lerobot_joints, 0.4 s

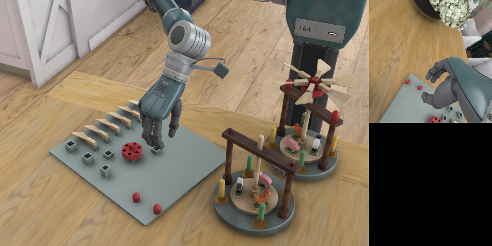R joints 111 52 -114 103 -115 67 -106, 607 -218 200, 0 0 -100, 96 -27 0, 29, tips 15 24 124, 24 69 125, 6 69 125, -10 41 65, -21 39 59. Torso joints 639. Base. Camera 1322 144 869, -72 -32 -62, -40 92 0
{"j1.pos": 110.7, "j2.pos": 51.8, "j3.pos": -113.7, "j4.pos": 103.1, "j5.pos": -115.3, "j6.pos": 66.7, "j7.pos": -105.8, "grip.pos": 31, "thumb_x.pos": 15.1, "thumb_y.pos": 24.3, "thumb_z.pos": 124.4, "index_x.pos": 23.9, "index_y.pos": 68.5, "index_z.pos": 125.0, "middle_x.pos": 6.1, "middle_y.pos": 68.9, "middle_z.pos": 125.3, "ring_x.pos": -10.2, "ring_y.pos": 41.2, "ring_z.pos": 65.5, "little_x.pos": -21.2, "little_y.pos": 39.0, "little_z.pos": 59.2, "t1.pos": 639.2, "forward.pos": 0.0, "left.pos": 0.0, "turn_left.pos": 0.0}

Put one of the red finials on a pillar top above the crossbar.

{"j1.pos": 101.2, "j2.pos": 53.1, "j3.pos": -115.6, "j4.pos": 92.9, "j5.pos": -120.1, "j6.pos": 54.3, "j7.pos": -111.2, "grip.pos": 30, "thumb_x.pos": 15.0, "thumb_y.pos": 24.4, "thumb_z.pos": 124.4, "index_x.pos": 23.9, "index_y.pos": 68.6, "index_z.pos": 124.9, "middle_x.pos": 6.1, "middle_y.pos": 69.0, "middle_z.pos": 125.2, "ring_x.pos": -10.3, "ring_y.pos": 40.2, "ring_z.pos": 65.8, "little_x.pos": -20.8, "little_y.pos": 39.0, "little_z.pos": 59.2, "t1.pos": 639.2, "forward.pos": -0.1, "left.pos": -0.1, "turn_left.pos": 0.0}
